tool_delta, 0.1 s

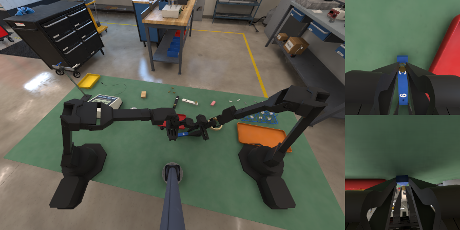R 100 642 315, -82 55 -13, 15 0 -99, 19. L -6 628 299, -1 100 -2, -7 1 100, 11. Head 0 55. Camera 1508, 0 82 57, 100 0 0

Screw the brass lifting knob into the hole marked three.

R500500500500500500495 L500500500500500551495
